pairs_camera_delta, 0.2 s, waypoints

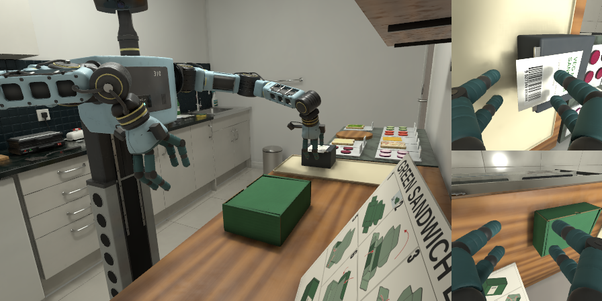R -124 49 615, 39 79 48, 45 -62 65, 60, tips 19 -38 131, 19 38 131, -19 37 131, -19 -38 131. L 355 -5 1109, 30 74 60, 44 -67 60, 63, tips 19 40 131, 19 -40 131, -19 -40 131, -19 40 131. Base. Camera 1247, -6 -97 -25

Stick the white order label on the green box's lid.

R: position x=+0 y=+0 z=+0 grip=+1 thumb thumb_x=+0 thumb_y=+0 thumb_z=+0 index index_x=+0 index_y=+0 index_z=+0 middle middle_x=+0 middle_y=+0 middle_z=+0 ring ring_x=+0 ring_y=+0 ring_z=+0 | L: position x=+9 y=-2 z=+17 rotation rx=+0.1 ry=+0.5 rz=+0.2 grip=-9 thumb thumb_x=+0 thumb_y=-4 thumb_z=+0 index index_x=+0 index_y=+4 index_z=+0 middle middle_x=+0 middle_y=+4 middle_z=+0 ring ring_x=+0 ring_y=-4 ring_z=+0 | base forward=+0 left=+0 turn_left=+0.0
